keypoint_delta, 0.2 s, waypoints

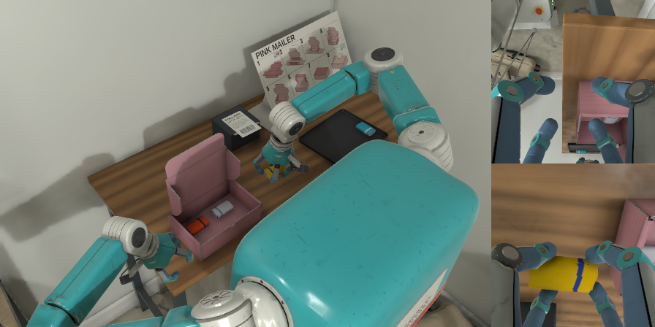R 71 933 922, -12 99 12, -99 -13 4, 46, tips 0 -30 123, 24 0 122, 0 30 122, -31 0 123. L -172 947 641, 35 88 31, -94 34 11, 50, tips 0 32 123, 32 0 123, 0 -31 123, -32 0 123. Base. Camera 1841, 0 70 72, 100 1 0

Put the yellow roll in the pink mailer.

R453503451482498504511500503t499511496i493501497m494482494r520501492 L500500500496502500504498499t500500500i500500500m500500500r500500500 B500500500
